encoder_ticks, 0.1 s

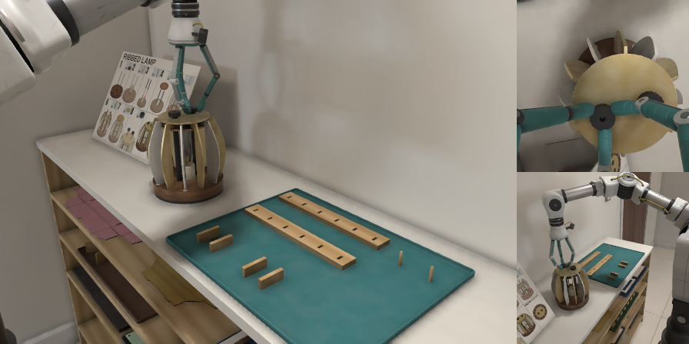R joints 116 -1 -110 65 -60 83 93, 541 161 203, 0 0 -100, -83 56 0, 20, tips 0 -16 198, 14 7 199, -13 10 198. Torso joints 341. Base. Camera 59 -778 478, 54 75 -39, 81 -58 -1
3369,2036,796,2783,1365,2994,3111,20,0,-16,198,14,7,199,-13,10,198,341,0,0,2048

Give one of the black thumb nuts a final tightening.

3373,2035,790,2784,1373,2991,3177,5,0,-3,193,-6,-3,191,3,-3,191,341,0,0,2048
